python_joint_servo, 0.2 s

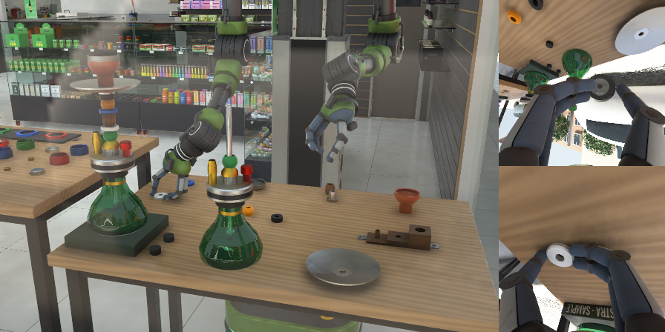R joints -1 -8 65 -55 -73 -51, 340 -336 702, 10 -22 -97, 20 96 -20, 37, tips 0 -61 146, 12 -8 133, -12 -7 134. L joints -15 -21 112 -32 -45 -86, 473 122 931, 49 -41 -77, 64 77 0, 37, tips 0 62 146, 12 9 131, -12 6 136. Torso joints 757. Base. Camera 1652 321 1277, -91 -28 -31, -29 96 0
right.servo_j([-0.010, -0.142, 1.140, -0.962, -1.280, -0.885])
right.gripper.move(0.037)
right.move_thumb(0.000, -0.061, 0.146)
right.move_index(0.012, -0.008, 0.133)
right.move_middle(-0.012, -0.007, 0.134)
left.servo_j([-0.256, -0.365, 1.949, -0.563, -0.784, -1.505])
left.gripper.move(0.037)
left.move_thumb(0.000, 0.062, 0.146)
left.move_index(0.012, 0.009, 0.131)
left.move_middle(-0.012, 0.006, 0.136)
torso.move(0.757)
base.move(0.000, 0.000, 0.000)

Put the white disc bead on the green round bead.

right.servo_j([-0.004, -0.141, 1.137, -0.958, -1.270, -0.886])
right.gripper.move(0.021)
right.move_thumb(0.000, -0.057, 0.147)
right.move_index(0.012, -0.009, 0.133)
right.move_middle(-0.012, -0.007, 0.135)
left.servo_j([-0.256, -0.364, 1.949, -0.563, -0.785, -1.505])
left.move_index(0.012, 0.010, 0.131)
left.move_middle(-0.012, 0.005, 0.137)
